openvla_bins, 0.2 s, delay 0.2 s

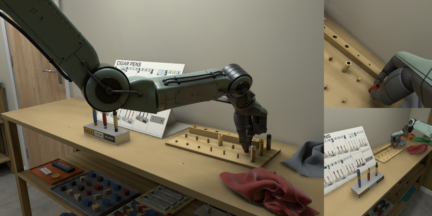R 271 108 988, 9 95 30, 61 -29 74, 2, tips 19 41 149, 21 71 151, 8 53 89, -13 49 79. Camera 414, -4 -97 -26

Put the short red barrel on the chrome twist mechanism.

128 119 126 128 128 128 0 128 131 127 129 125 127 128 128 126 128 128 127
